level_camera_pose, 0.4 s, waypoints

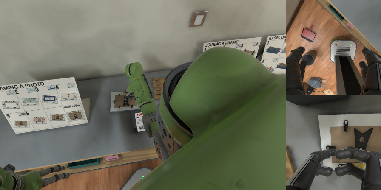R -46 769 522, 0 100 0, -100 0 -8, 0, tips 0 0 147, 18 11 108, -18 11 108, -18 -11 108. L -352 599 5, 0 100 0, 67 0 75, 126, tips 18 74 147, 18 -74 147, -18 -74 147, -18 74 147. Base. Head -48 55. Camera 804, 0 82 58, 100 0 0
R489692380500600500400500492000t500500500i500500500m500500500r500500500 L412650251500600500567500575126t500500500i500500500m500500500r500500500 B500500500 E500500

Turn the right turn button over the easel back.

R488692381500600500400500492000t499500500i500501501r500499501 E501500
